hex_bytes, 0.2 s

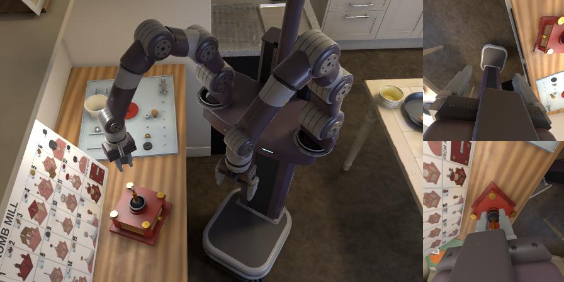R -295 1048 732, 0 100 -2, 83 1 56, 26. L 74 956 586, 0 100 0, -85 0 53, 94. Base. Camera 1292, 0 78 62, 100 0 0

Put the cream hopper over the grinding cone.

AA788F8AA808807590B9280380C800800800800000800800800
